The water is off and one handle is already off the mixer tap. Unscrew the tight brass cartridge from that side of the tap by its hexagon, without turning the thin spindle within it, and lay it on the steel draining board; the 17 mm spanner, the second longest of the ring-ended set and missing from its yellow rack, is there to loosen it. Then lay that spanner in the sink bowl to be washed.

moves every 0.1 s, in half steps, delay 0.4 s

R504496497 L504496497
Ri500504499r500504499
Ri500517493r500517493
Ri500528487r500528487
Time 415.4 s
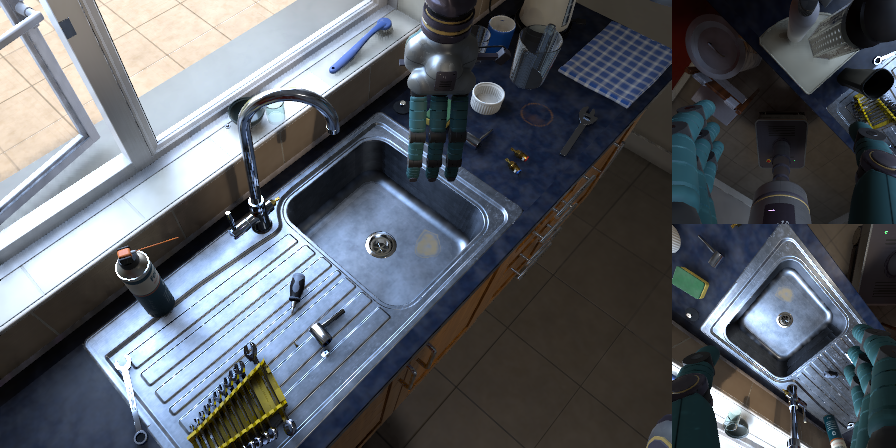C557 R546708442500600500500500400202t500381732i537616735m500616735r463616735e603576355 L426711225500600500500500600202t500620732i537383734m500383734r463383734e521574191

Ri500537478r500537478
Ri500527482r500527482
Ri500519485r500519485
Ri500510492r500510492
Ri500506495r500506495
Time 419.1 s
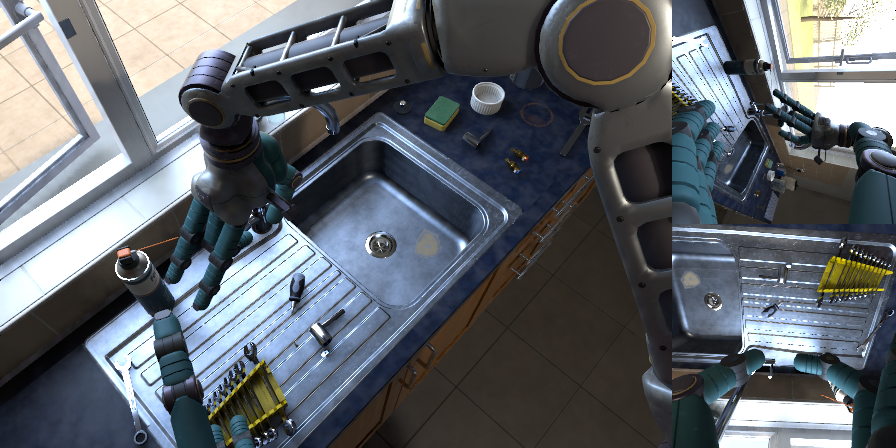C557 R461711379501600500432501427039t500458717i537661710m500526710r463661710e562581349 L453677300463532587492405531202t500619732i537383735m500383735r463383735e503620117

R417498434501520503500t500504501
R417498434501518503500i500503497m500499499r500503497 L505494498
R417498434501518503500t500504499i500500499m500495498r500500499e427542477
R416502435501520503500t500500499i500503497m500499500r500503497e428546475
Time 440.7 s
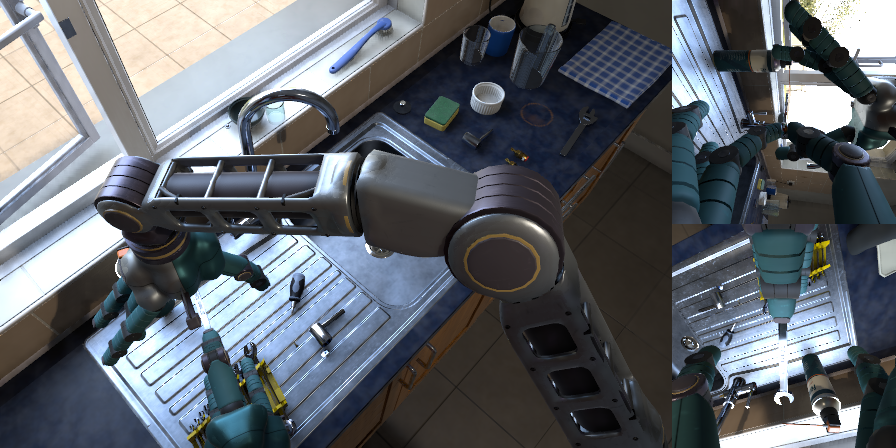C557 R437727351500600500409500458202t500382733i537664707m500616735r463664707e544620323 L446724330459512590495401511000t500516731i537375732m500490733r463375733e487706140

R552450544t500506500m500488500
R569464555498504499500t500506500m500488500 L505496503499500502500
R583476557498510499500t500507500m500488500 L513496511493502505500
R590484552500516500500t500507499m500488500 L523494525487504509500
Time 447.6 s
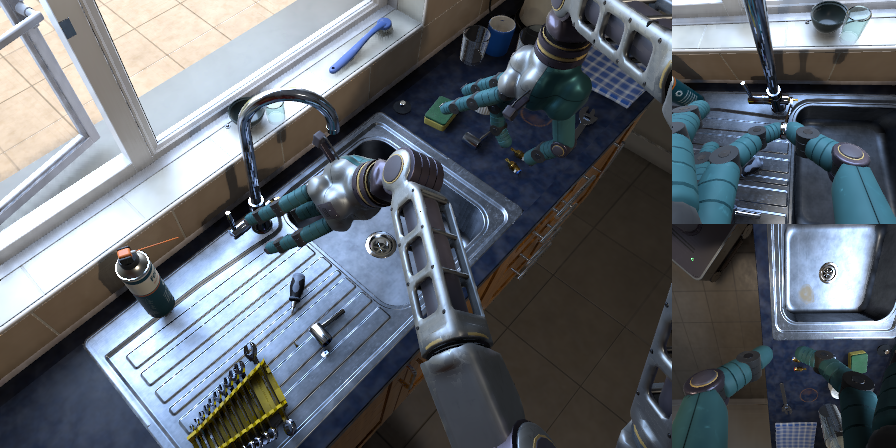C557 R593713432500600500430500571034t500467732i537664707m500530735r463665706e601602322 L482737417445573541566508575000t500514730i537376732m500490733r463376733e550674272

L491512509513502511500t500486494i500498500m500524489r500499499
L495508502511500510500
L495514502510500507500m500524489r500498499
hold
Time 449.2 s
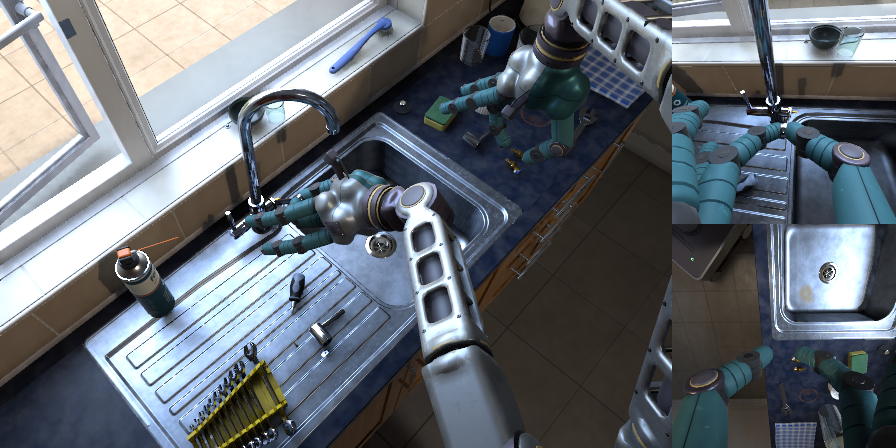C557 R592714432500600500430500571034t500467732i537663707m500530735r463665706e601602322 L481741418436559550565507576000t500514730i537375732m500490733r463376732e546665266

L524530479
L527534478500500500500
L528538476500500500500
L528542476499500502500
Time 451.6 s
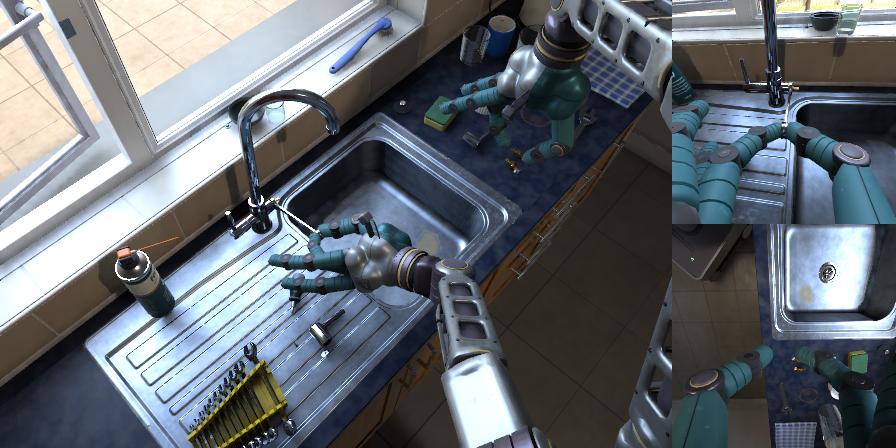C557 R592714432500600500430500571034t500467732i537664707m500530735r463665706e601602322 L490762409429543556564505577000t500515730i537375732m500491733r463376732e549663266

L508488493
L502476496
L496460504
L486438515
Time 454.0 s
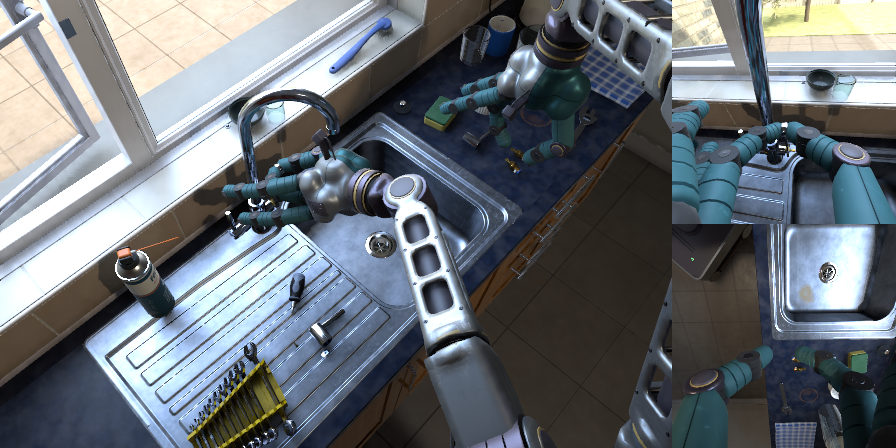C557 R592714432500600500430500571034t500467732i537663707m500530735r463665706e601602322 L469730430429544556564505577000t500515730i537375732m500491733r463376732e551675272

L566568430
L558580437496498498500
L548590448
L539600459
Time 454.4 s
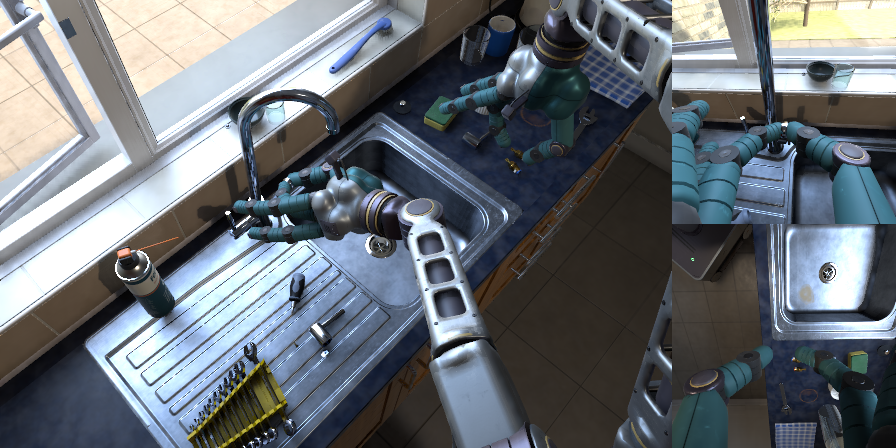C557 R592714432500600500430500571034t500467732i537663707m500530735r463665706e601602322 L478738421429541557564504576000t500515731i537375732m500491733r463376732e549662266

L530586468
L521540477
L515492483
L515472483
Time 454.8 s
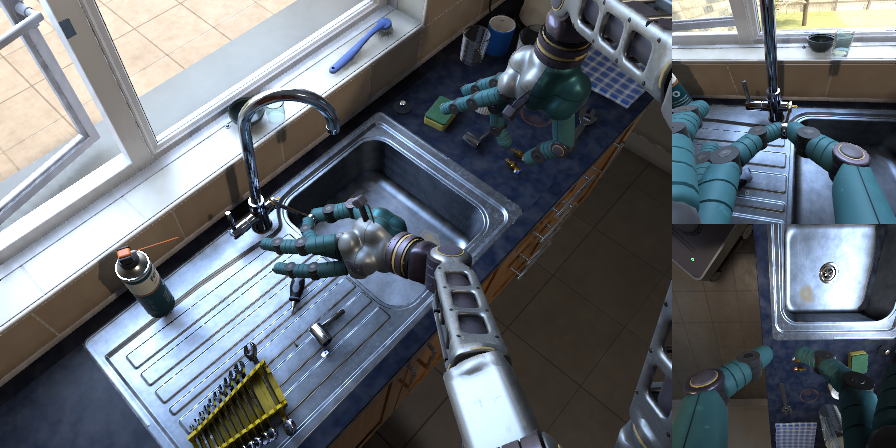C557 R592714432500600500430500571034t500467732i537664707m500530735r463665706e601602322 L488754411429541558564504576000t500515731i537375732m500491733r463376732e549659265

L512456490
L491430509497498496500
L474412529
L460400540498500499500
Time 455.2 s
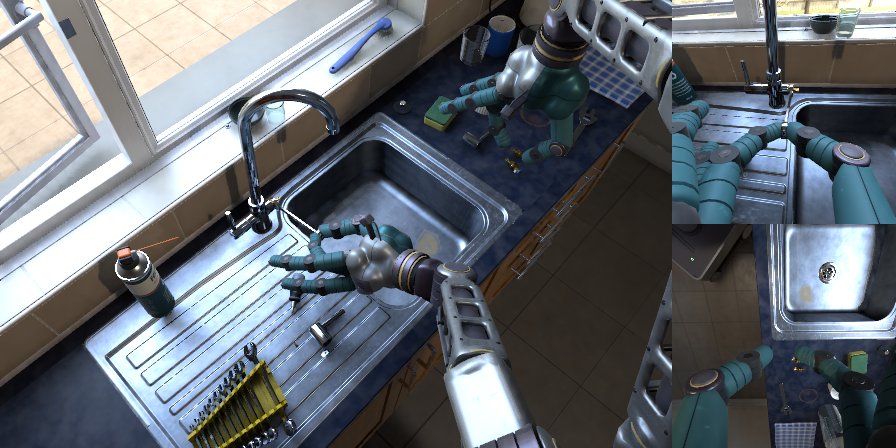C557 R592714432500600500430500571034t500467732i537664707m500530735r463665706e601602322 L491762407429541557564505577000t500515730i537375732m500491733r463376732e549662266

L454406546
L448412554
L444426562
L443444561
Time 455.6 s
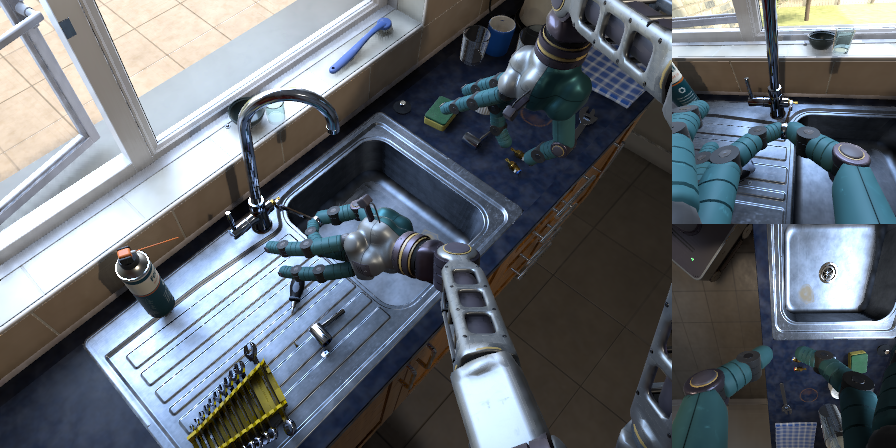C557 R592714432500600500430500571034t500467732i537663707m500530735r463665706e601602322 L489747411429543556563505577000t500515730i537375732m500490733r463376732e550656264

L447460556
L463472538
L483484516
hold
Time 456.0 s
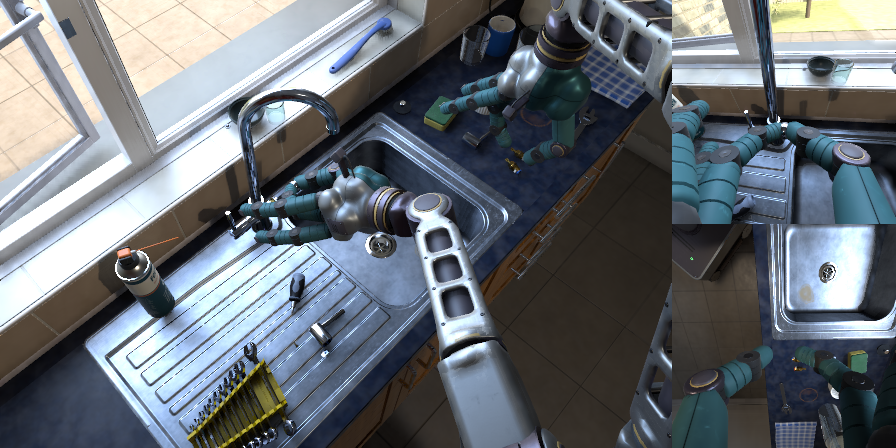C557 R592714432500600501430499571034t500467732i537664707m500530735r463665706e601602322 L475731424430546554563505577000t500515730i537375732m500490733r463376732e550666268

hold
hold
hold
L501500498
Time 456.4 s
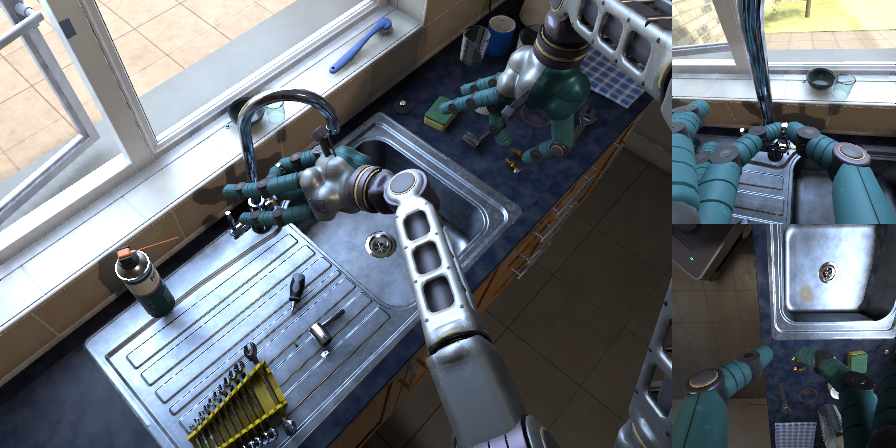C557 R592714432500600500430500571034t500467732i537663707m500530735r463665706e601602322 L470728429430545555564505577000t500515730i537375732m500490733r463376732e551673272

L498504499
L496510503
L500514500
L519518480
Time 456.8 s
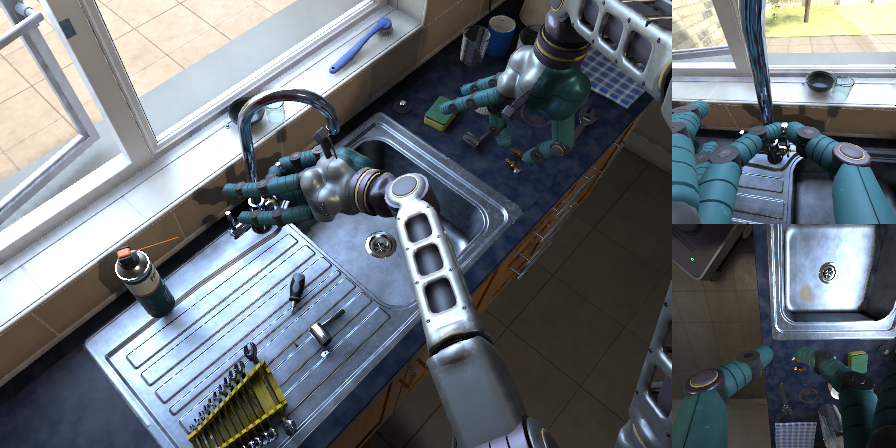C557 R592714432500600500430500571034t500467732i537664707m500530735r463665706e601602322 L470728430429544556564505577000t500515730i537375732m500490733r463376732e551673272

L539522457
L553534439
L558552433
L559568436
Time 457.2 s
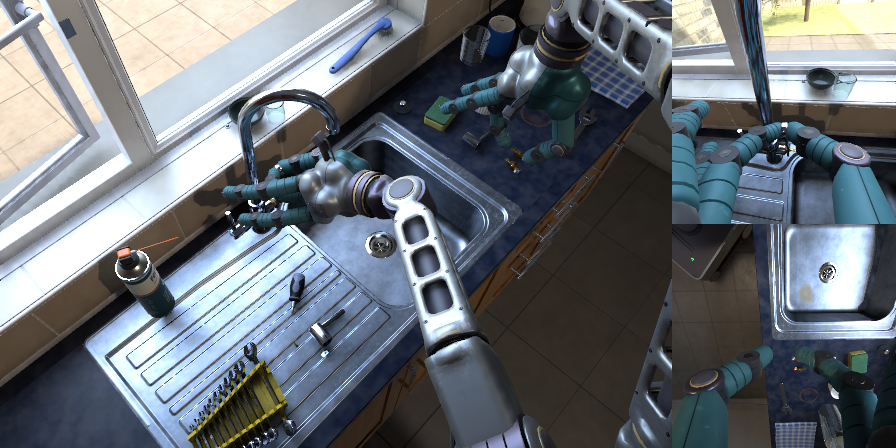C557 R592714432500600500430500571034t500467732i537663707m500530735r463665706e601602322 L470732429429543556564505577000t500515730i537375732m500491733r463376732e550673271

L556582441
L547594450
L537604458
L527590469
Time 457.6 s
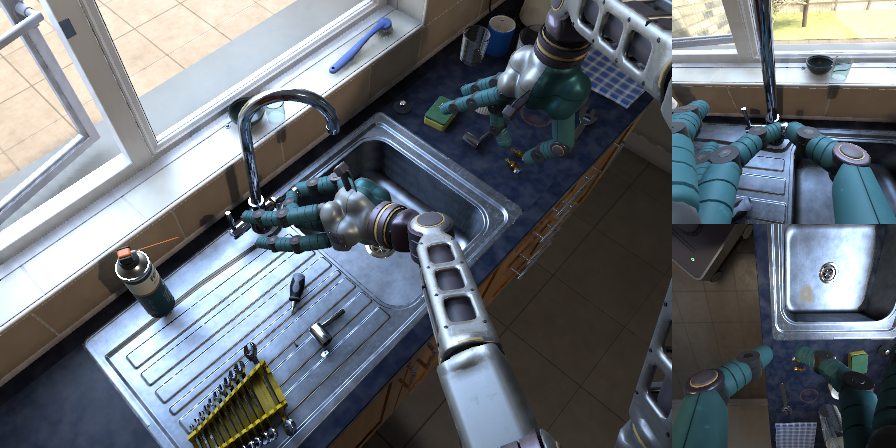C557 R592714432500600500430500571034t500467732i537663707m500530735r463665706e601602322 L482742417429541558565504576000t500515730i537375732m500491733r463376732e550659265

L518542478496498498500
L514494485
L514474485
L508458493
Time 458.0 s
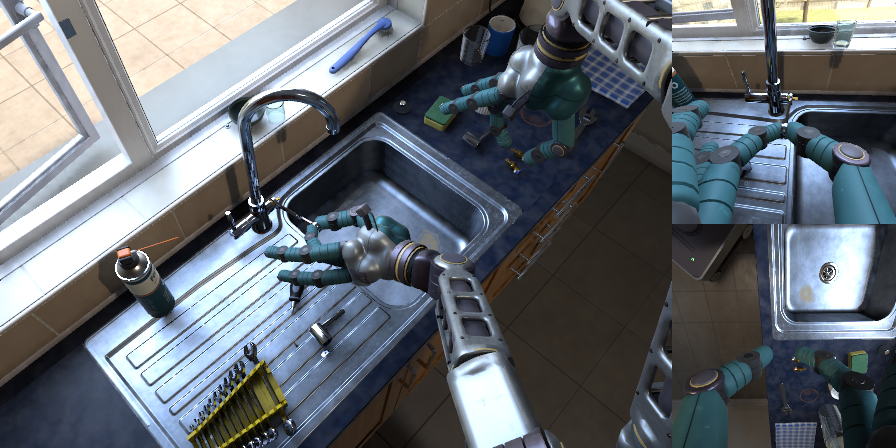C557 R592714432500600500430500571034t500467732i537663707m500530735r463665706e601602322 L490761409429541557564504576000t500515730i537375732m500491733r463376732e550662267

L491434509
L475412528
L464400540
L456406547
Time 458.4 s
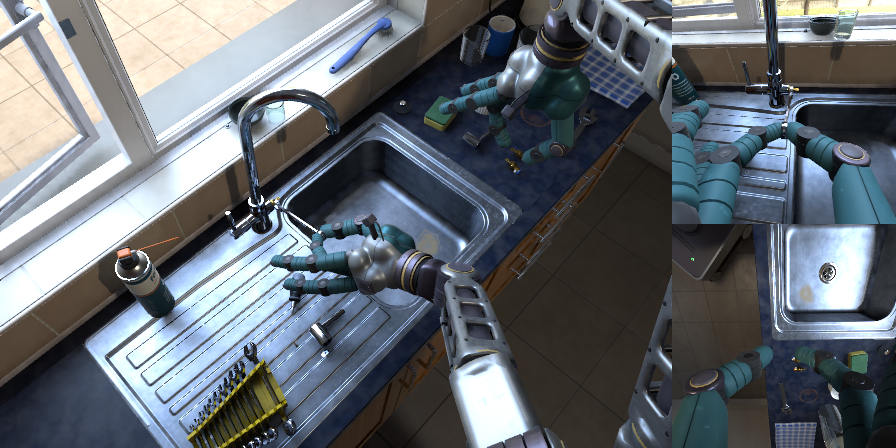C557 R592713432500600500430500571034t500467732i537663707m500530735r463665706e601602322 L492758407429542557564504577000t500515730i537375732m500491733r463376732e550658265

L448414554
L444428559
L446446558
L448460554
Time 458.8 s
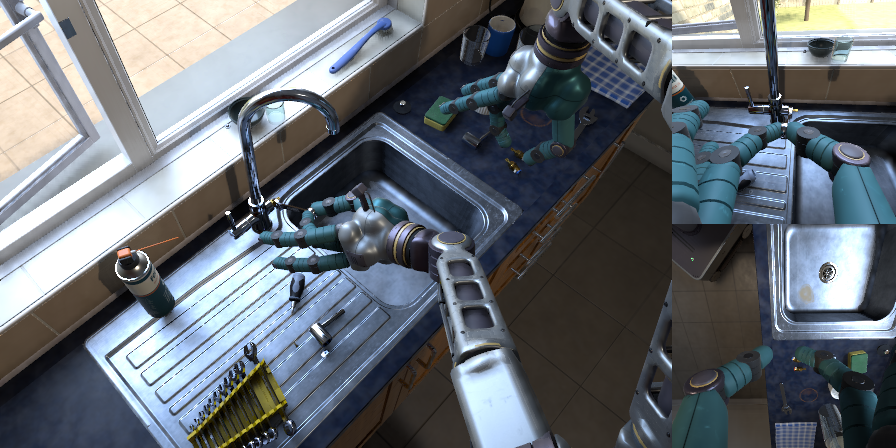C557 R592714432500600500430500571034t500467732i537663707m500530735r463665706e601602322 L485740415429544555563505577000t500515730i537375732m500491733r463376732e551656264

L461476541
L481492520
L495504506
L496510503
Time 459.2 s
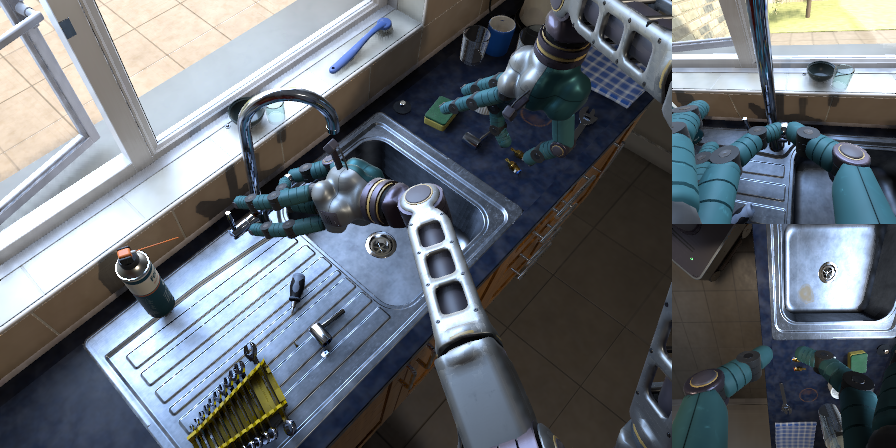C557 R592714432500600501430499571034t500467732i537663707m500530735r463665706e601602322 L474730426430546554563505577000t500515730i537375732m500491733r463376732e550665268

L510516489
L532522467
L548526448
L556544437
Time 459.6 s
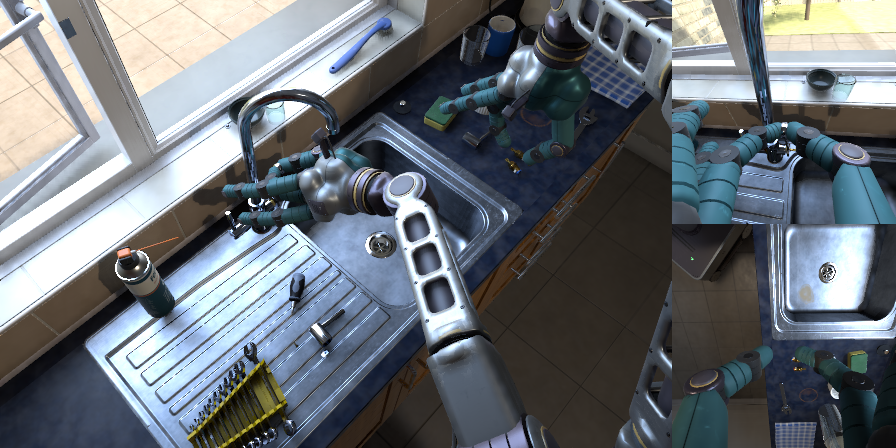C557 R592714432500600500430499571034t500467732i537663707m500530735r463665706e601602322 L469730430429544555564505577000t500515730i537375732m500491733r463376732e551675273

L560560434
L558576437
L552588446
L540598455
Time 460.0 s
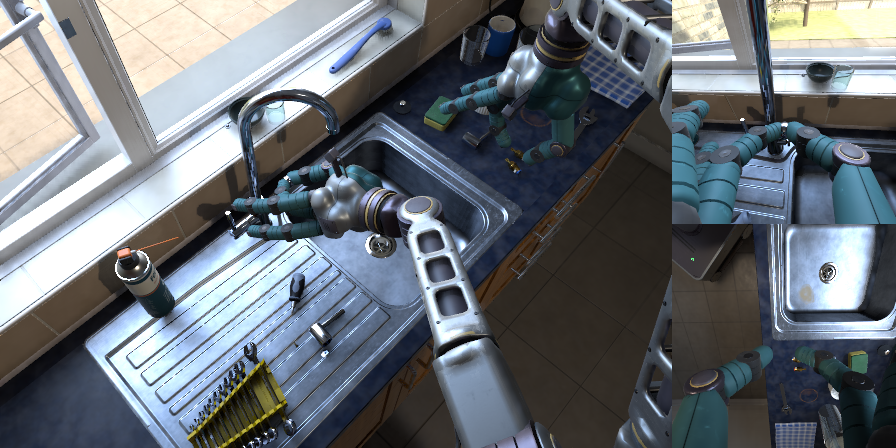C557 R592714432500600500430500571034t500467732i537663707m500530735r463665706e601602322 L476735423429541557564504577000t500515730i537375732m500491733r463376732e550665269

L531600464e509538522
L523562476e510524516
L517512484
L513476487
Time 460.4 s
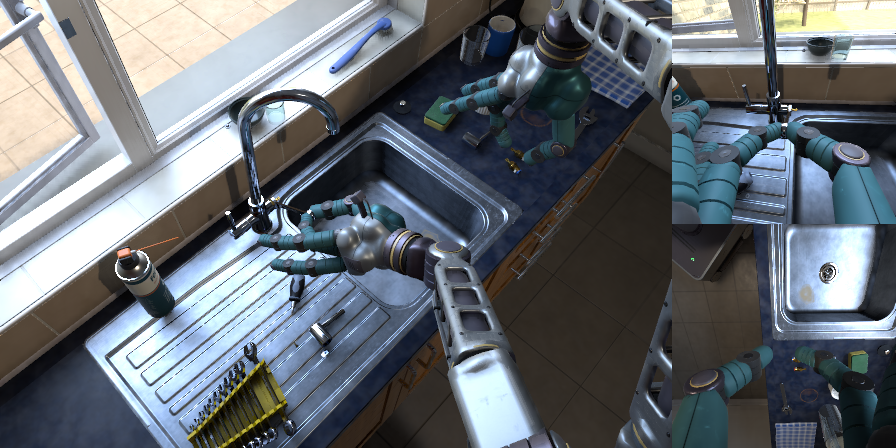C557 R592714432500600500430500571034t500467732i537664707m500530735r463665706e601602322 L488754411429541558565504576000t500515730i537375732m500491733r463376732e551659266

L513468487
L496442503
L481420520
L466402537
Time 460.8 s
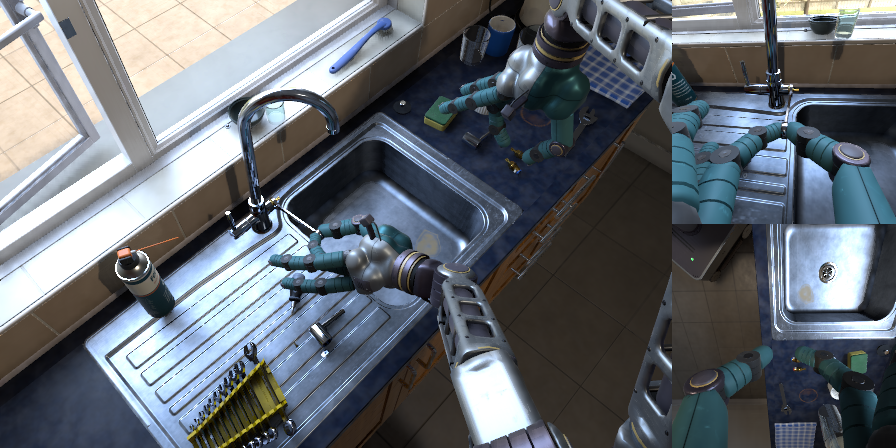C557 R592714432500600500430500571034t500467732i537663707m500530735r463664706e601602322 L491762408429541557564505577000t500515730i537375732m500491733r463376732e552661267

L460402545
L451410554
L446420558
L445440560
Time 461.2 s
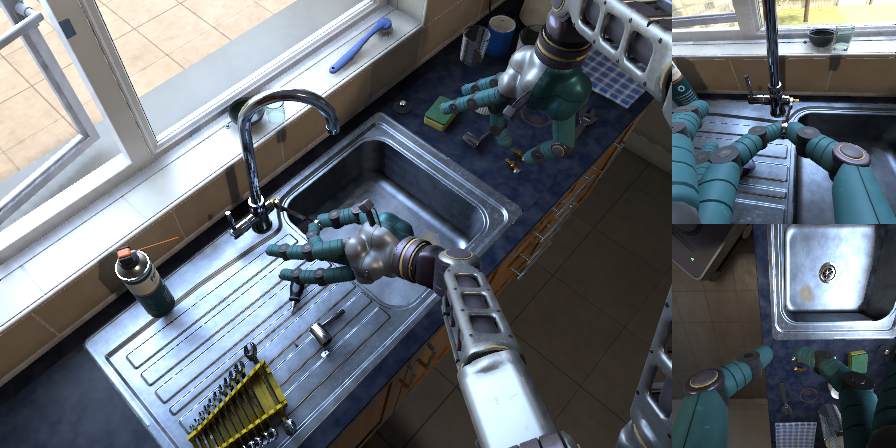C557 R592714432500600500430500571034t500467732i537663707m500530735r463664706e601602322 L488747411429543556564505577000t500515730i537375732m500491733r463376732e552655264

L446454558
L456468547
L476480526
hold
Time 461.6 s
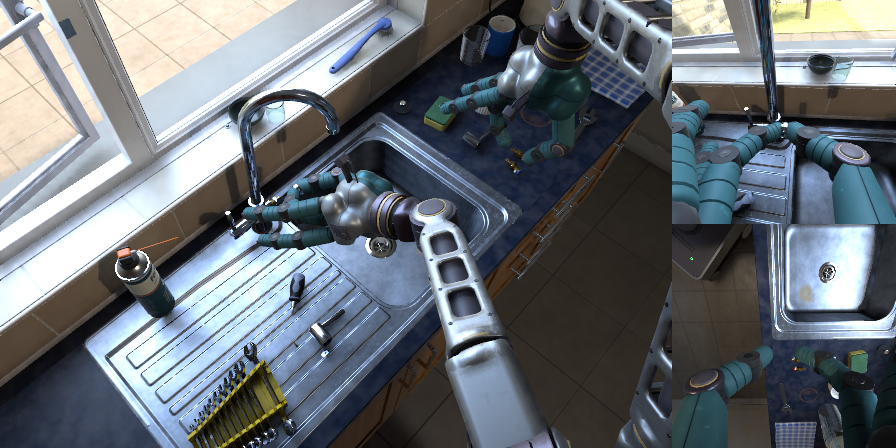C557 R592714432500600501430499571034t500467732i537663707m500530735r463664706e601602322 L477731423430545555563505577000t500515730i537375732m500491733r463376732e551663268

L501492498
hold
L501498498
L500500500
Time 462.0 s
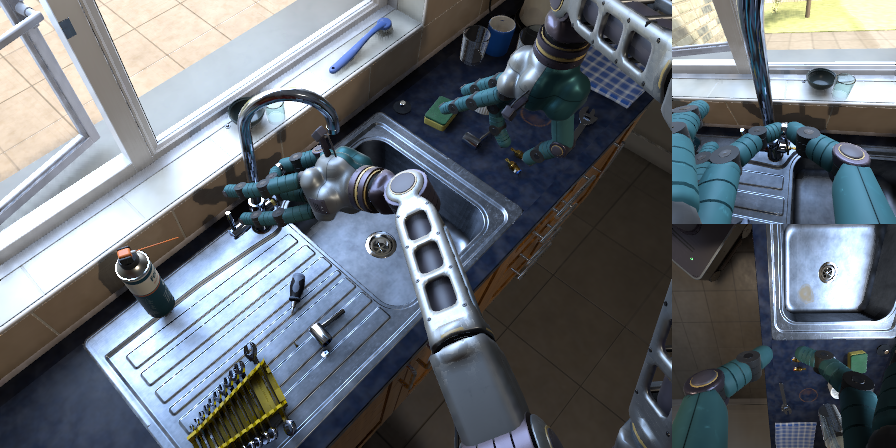C557 R592714432500600500430499571034t500467732i537663707m500530735r463664706e601602321 L470728430430545555563505577000t500515730i537375732m500491733r463376732e552673272

L499506502
L496510503
L504516496
L524518474
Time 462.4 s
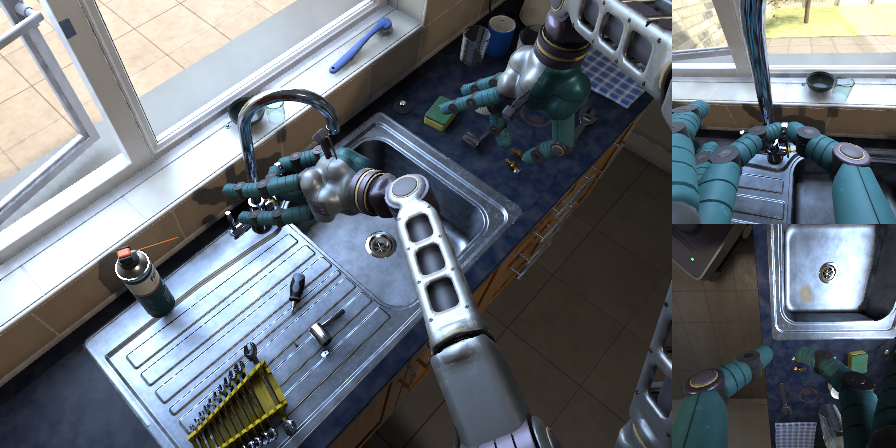C557 R592714432500600500430500571034t500467732i537663707m500530735r463664706e601602322 L470728430429543556564505577000t500515730i537375732m500491733r463376732e552672272

L542522452
L553538439
L560554434
L561570437
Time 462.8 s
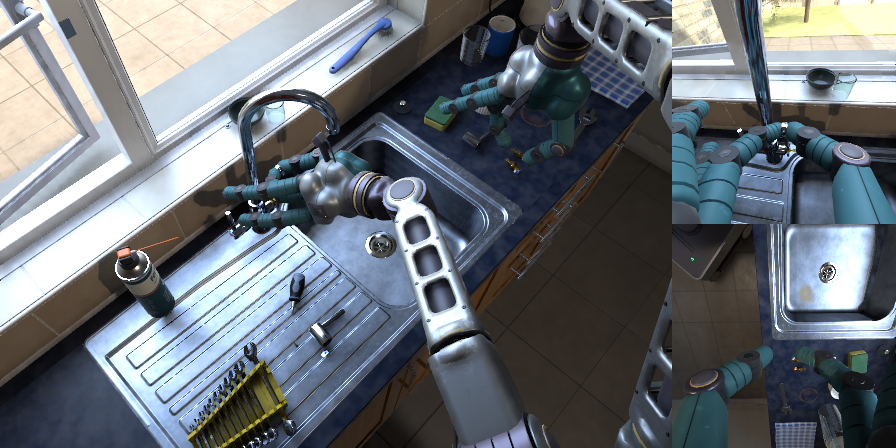C557 R592714432500600500430500571034t500467732i537663707m500530735r463664706e601602322 L471732429429542556564505577000t500515730i537375732m500491733r463376732e551671271

L554584442
L544594453
L535604462
L525582472
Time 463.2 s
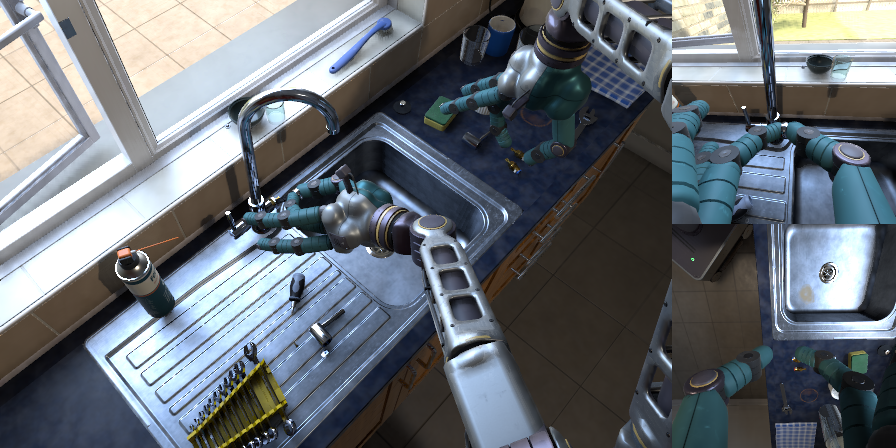C557 R592714432500600500430500571034t500467732i537663707m500530735r463664706e601602322 L483742416429540558565504576000t500515730i537375732m500491733r463376732e552658266

L516534481
L513488487
L514472485
L507452495
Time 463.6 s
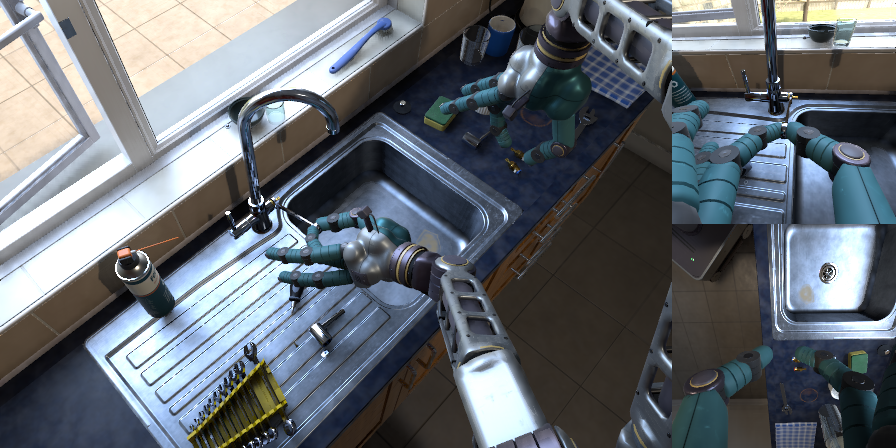C557 R592714432500600500430500571034t500467732i537663707m500530735r463664706e601602322 L491762409429541557564504576000t500515730i537375732m500491733r463376732e553661268

L487428512
L471408530
L460400540
L453406550
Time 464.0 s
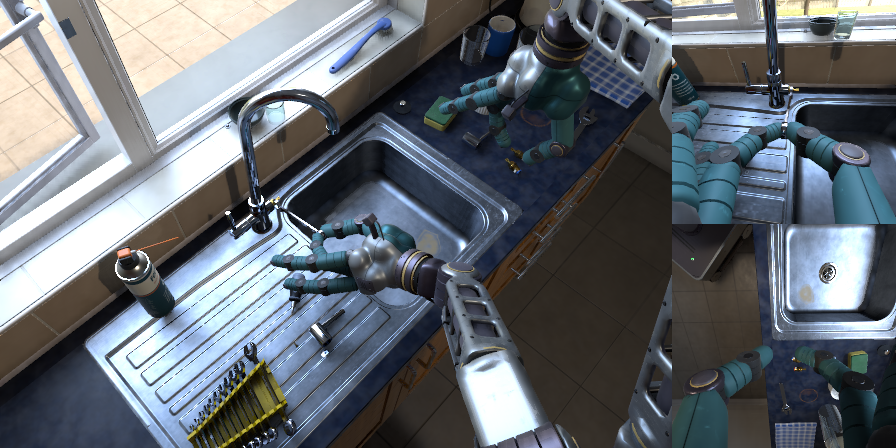C557 R592713432500600500430500571034t500467732i537663707m500530735r463664706e601602322 L492758407429542557564505577000t500515730i537375732m500491733r463376732e553657266

L446414558
L445432560
L446450558
L451462554
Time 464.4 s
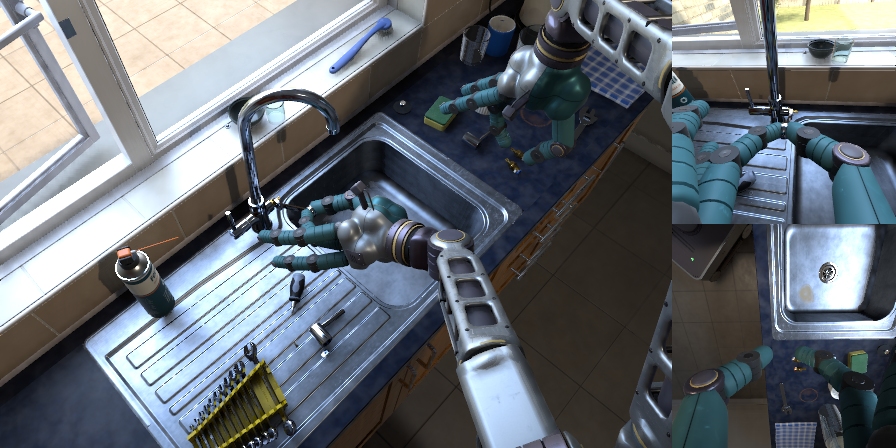C557 R592714432500600500430500571034t500467732i537663707m500530735r463664706e601602322 L485742414429544556564505577000t500515730i537375732m500491733r463376732e553655264

L466478537
L485494517
L496504504
L499512502
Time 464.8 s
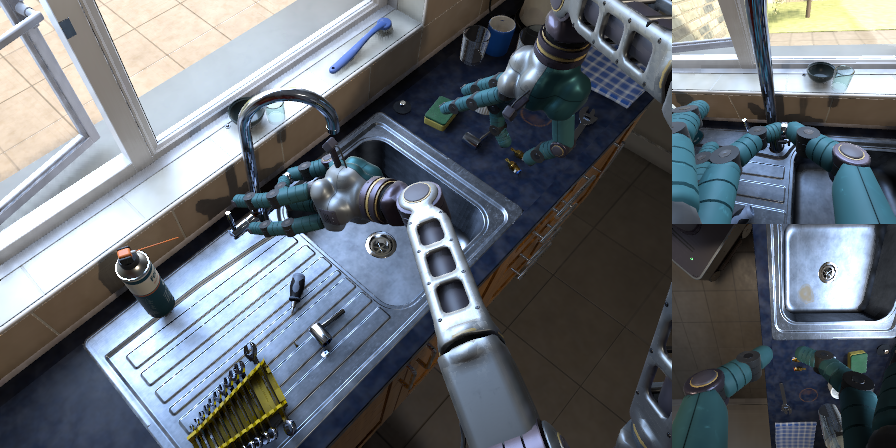C557 R592714432500600501430499571034t500467732i537663707m500530735r463664706e601602322 L473730426430546554563505577000t500515730i537375732m500491733r463376732e552665269

L513518487
L535524462
L551532443
L559550436
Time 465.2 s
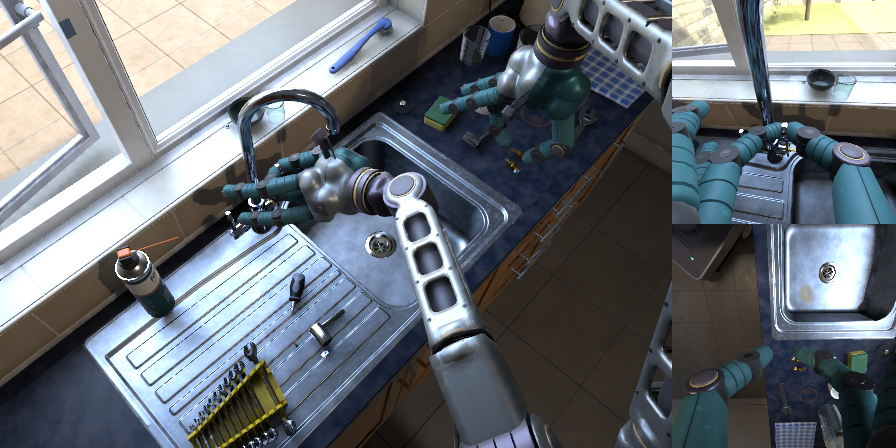C557 R592714432500600500430499571034t500467732i537663707m500530735r463664706e601602322 L469730430429544556564505577000t500515730i537375732m500491733r463376732e552674273

L562564435
L557580439
L548592448
L539602459
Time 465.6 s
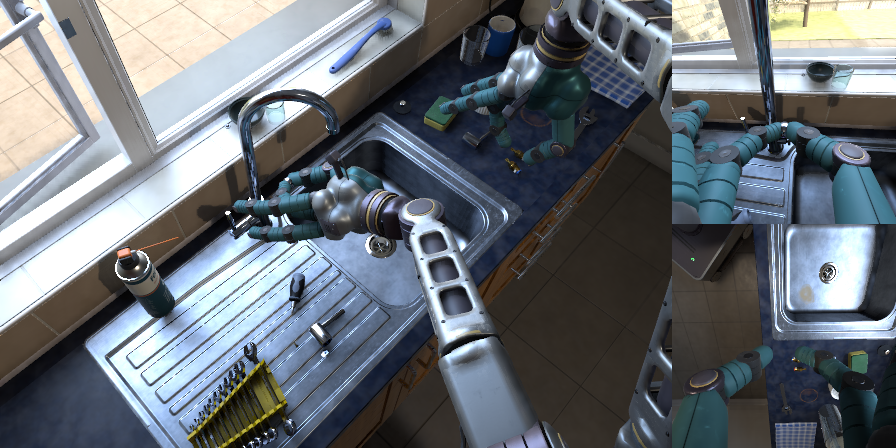C557 R592714432500600500430500571034t500467732i537663707m500530735r463664706e601602322 L478737421429541558565504576000t500515730i537375732m500491733r463376732e552661267

L530598468
L521554477
L514506485
L513476487
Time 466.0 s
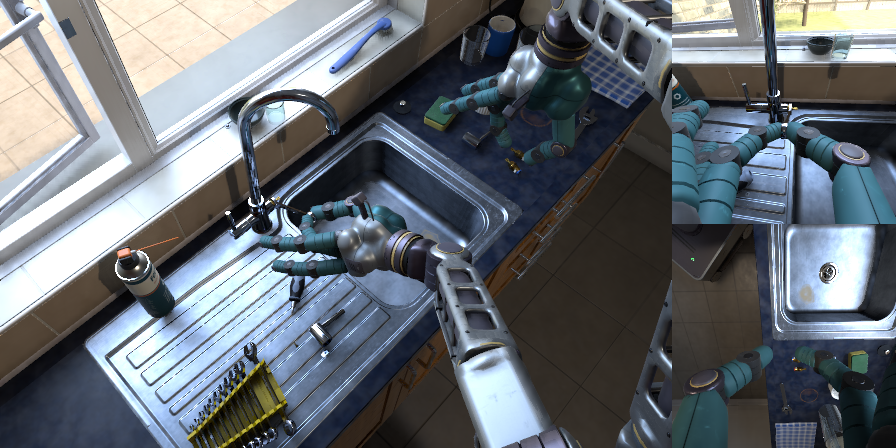C557 R593714432500600500430500571034t500467732i537663707m500530735r463664706e601602322 L489755410429541558564504576000t500515730i537375732m500491733r463376732e553658267

L513464488
L497438505
L479416525
L465404538
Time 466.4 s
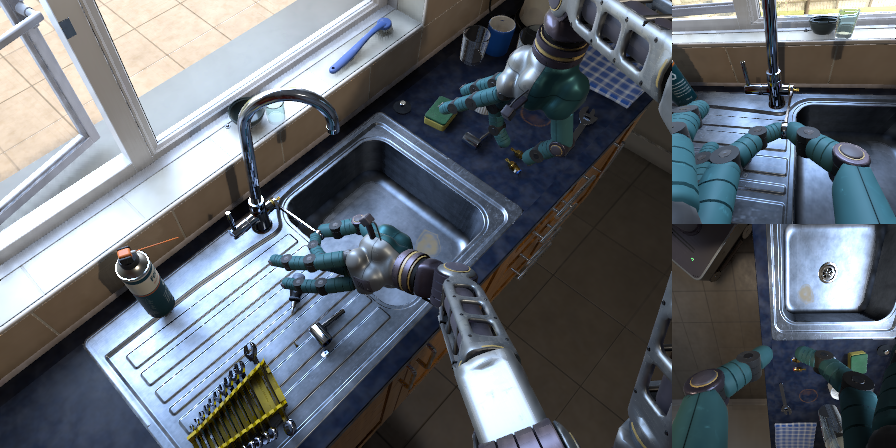C557 R592714432500600500430500571034t500467732i537663707m500530735r463664706e601602322 L492761407429541557564504577000t500515730i537375732m500491733r463376732e553659267

L457404546
L449412553
L444424559
L444444559
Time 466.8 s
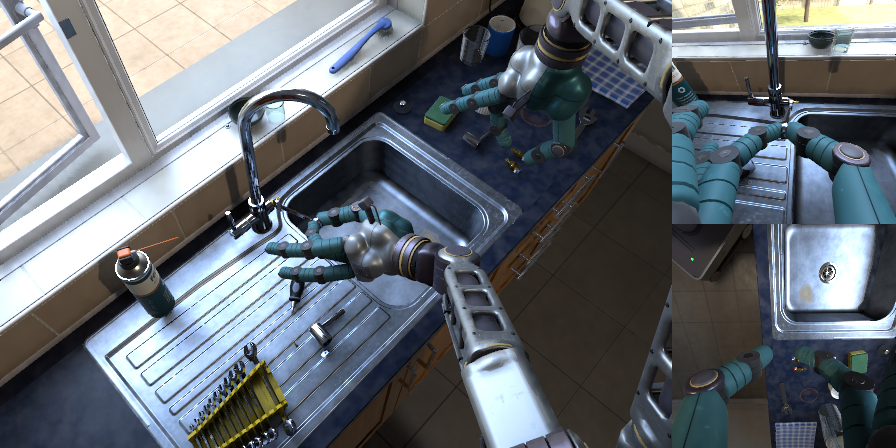C557 R592714432500600500430499571034t500467732i537663707m500530735r463664706e601602322 L488746412429543556564505577000t500515730i537375732m500491733r463376732e554655265

L447458556
L459470542
L479482521
hold
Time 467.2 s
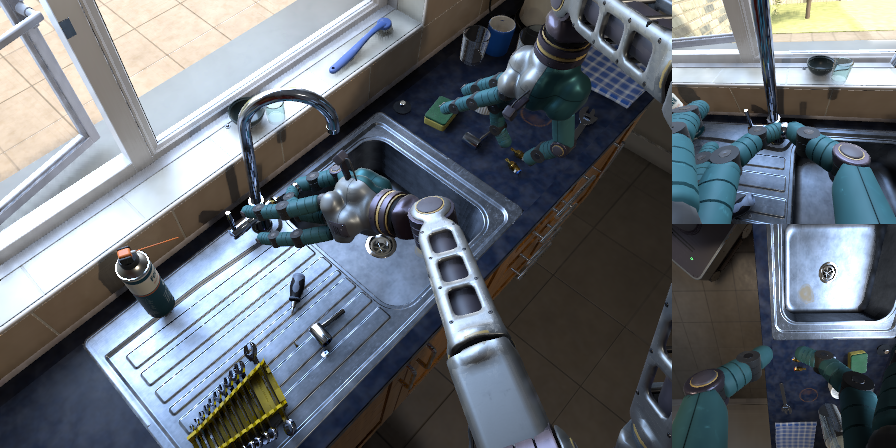C557 R592714432500600501430499571034t500467732i537663707m500530735r463664706e601602322 L478732422429545555563505577000t500515730i537375732m500491733r463376732e552660267

hold
hold
hold
L500500500
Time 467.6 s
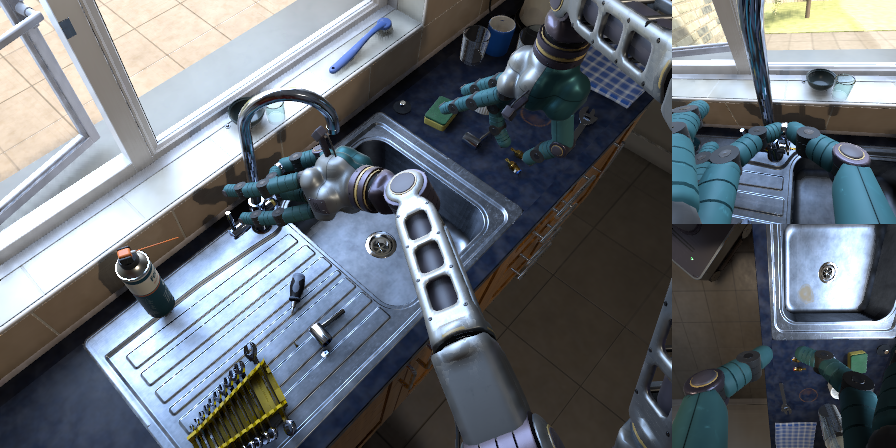C557 R592714432500600500430500571034t500467732i537663707m500530735r463664706e601602322 L470728430430545555563505577000t500515730i537375732m500491733r463376732e552672272

L499504502
L498510504
L502514501
L519520480
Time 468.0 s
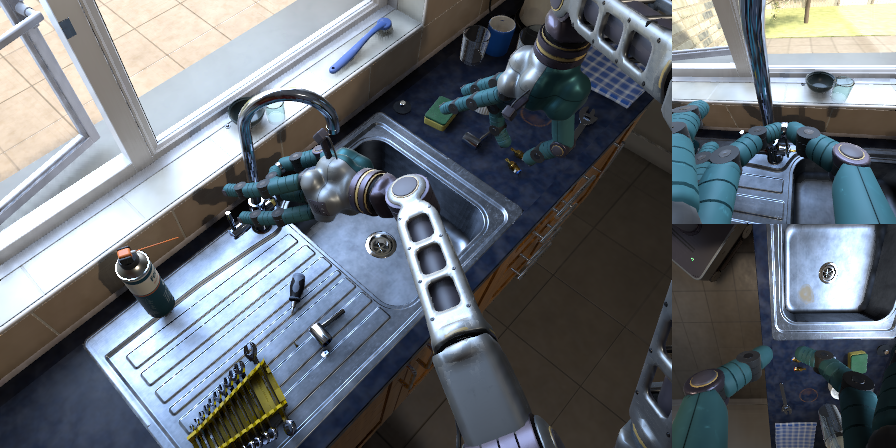C557 R592714432500600500430500571034t500467732i537663707m500530735r463664706e601602322 L470728430429543556564505577000t500515730i537375732m500491733r463376732e552672272

L538524456
L553536439
L560554434
L560570434e513470491
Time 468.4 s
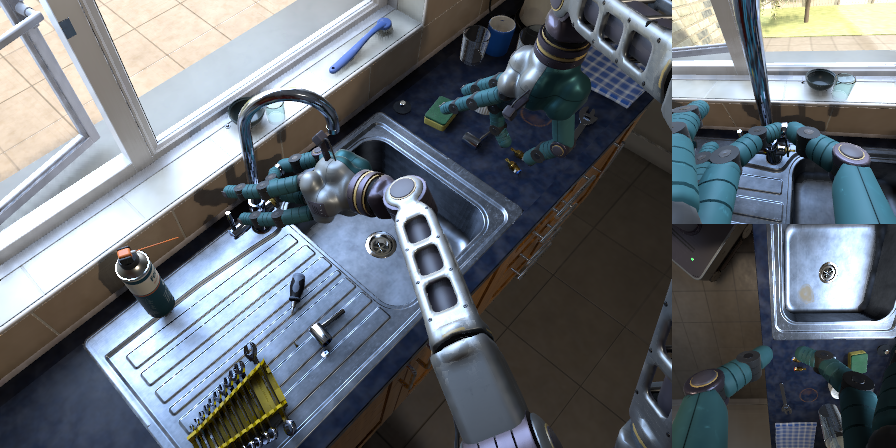C557 R592714432500600500430500571034t500467732i537663707m500530735r463664706e601602322 L471731430429543556564505577000t500515730i537375732m500491733r463376732e552672272

L555584440e515490501
L546596449
L536606460
L527594469
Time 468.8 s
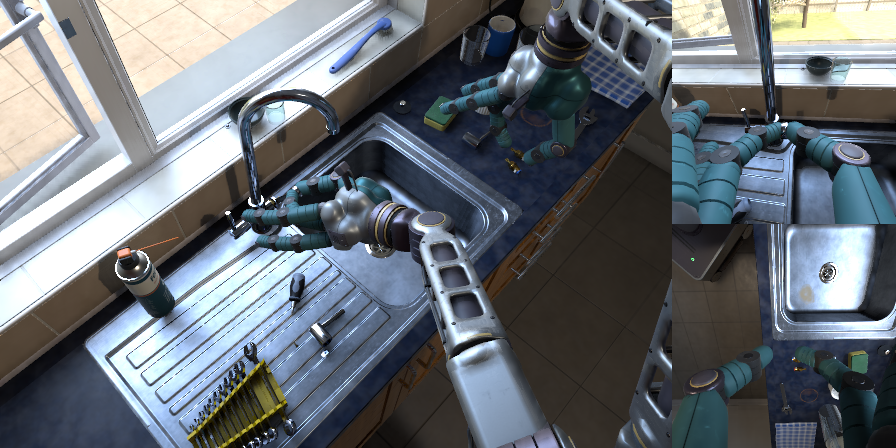C557 R592714432500600500430500571034t500467732i537663707m500530735r463664706e601602322 L481739419429540558565504576000t500515730i537375732m500491733r463376732e553660267

L517546479
L513498484
L512476486
L509460491
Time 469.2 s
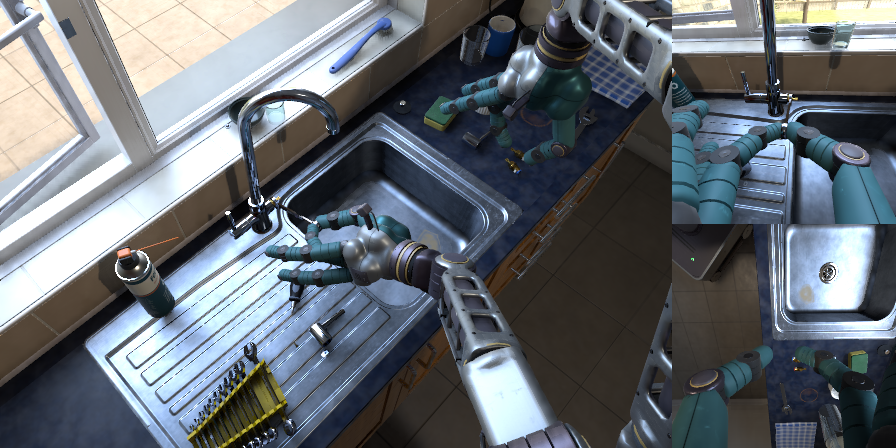C557 R592714432500600500430500571034t500467732i537663707m500530735r463664706e601602322 L491761409429541557564504577000t500515730i537375732m500491733r463376732e555660268

L493432510
L476412526
L463404538
L454406546
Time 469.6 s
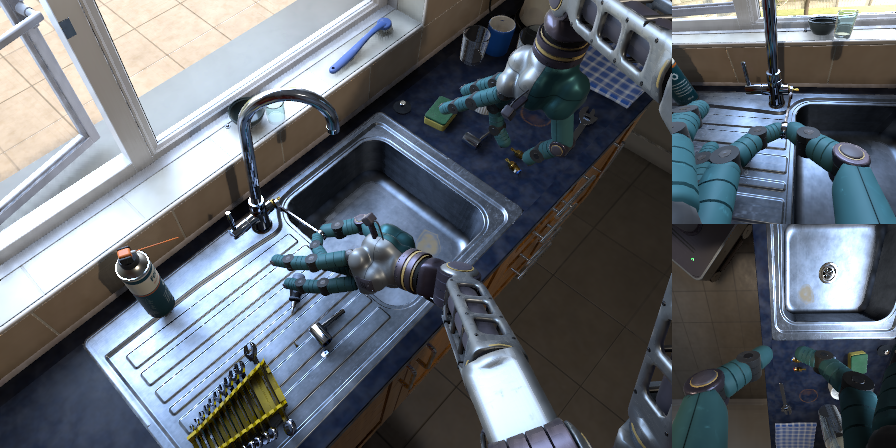C557 R592714432500600500430500571034t500467732i537663707m500530735r463664706e601602322 L492760407429542557564505577000t500515730i537375732m500491733r463376732e555658267

L447414556
L445428560
L446446558
L450460555
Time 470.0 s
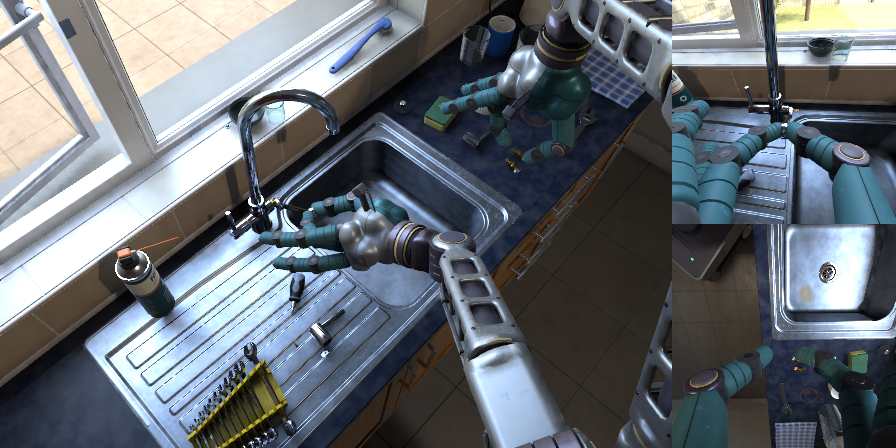C557 R592714432500600500430499571034t500467732i537663707m500530735r463664706e601602322 L485740415429544555563505577000t500515730i537375732m500491733r463376732e555655265

L461476541
L479492519
L493504505
L496512503
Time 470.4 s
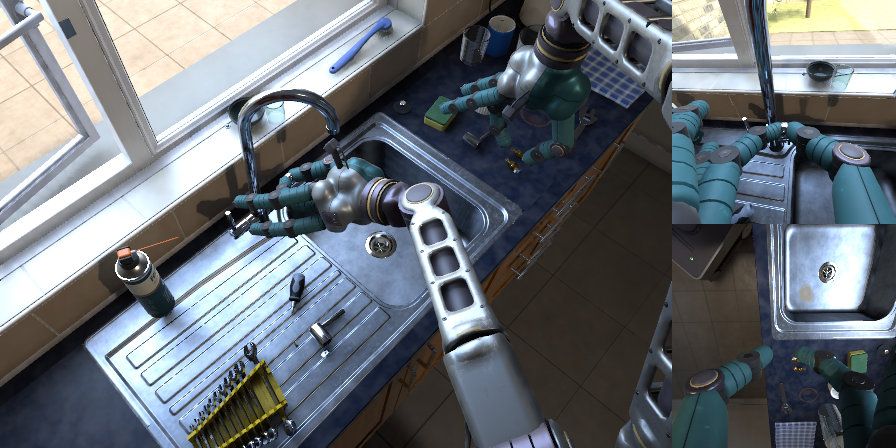C557 R592714432500600501430499571034t500467732i537663707m500530735r463664706e601602322 L474730426430546554563505577000t500515730i537375732m500491733r463376732e553664269

L510518489
L532524467
L548530448
L558546437
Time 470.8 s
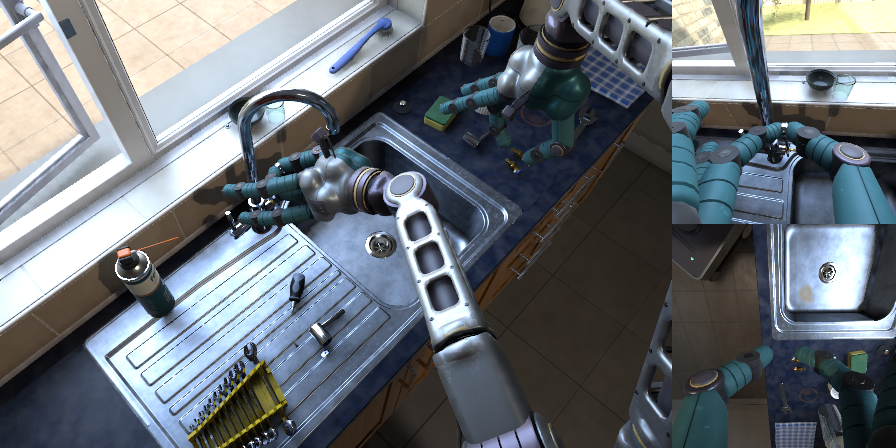C557 R592714432500600500430499571034t500467732i537663707m500530735r463664706e601602322 L470729430430544555564505577000t500515730i537375732m500491733r463376732e553674273

L560562434
L560580438
L552592446
L542602456
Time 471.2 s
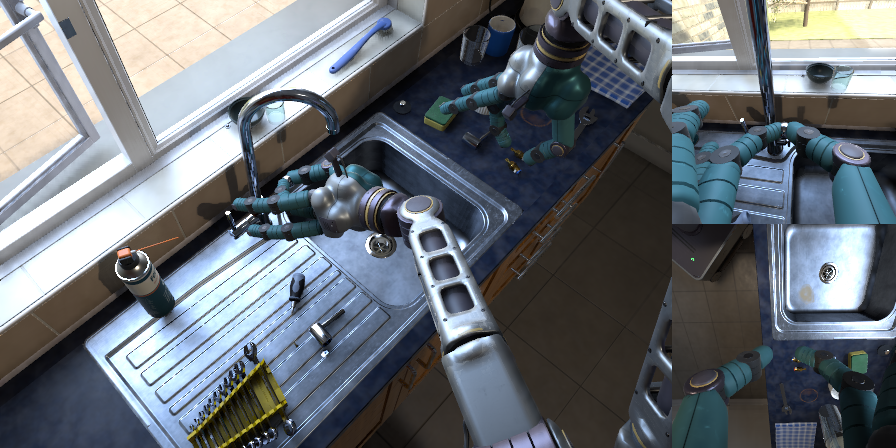C557 R592714432500600500430500571034t500467732i537663707m500530735r463664706e601602322 L476735424429541557564504577000t500515730i537375732m500491733r463376732e553664269

L532604467
L522566478
L514516485
L512482486
